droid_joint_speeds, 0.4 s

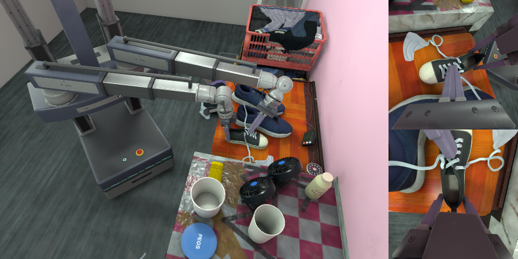R joints -49 177 155 -1 -78 5, 569 413 32, 15 14 -98, 69 -72 0, 49. L joints 39 163 159 31 -108 92, 626 490 72, 7 -58 -81, -82 -50 29, 0. Torso joints 356. Camera 1034 -57 912, -52 31 -80, 53 85 -1

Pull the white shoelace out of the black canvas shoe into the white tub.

[0.00, 0.000, 0.000, 0.00, 0.00, 0.00, 0.48, 0.05, 0.010, 0.010, 0.00, -0.04, -0.04, 1.00, 0.000]
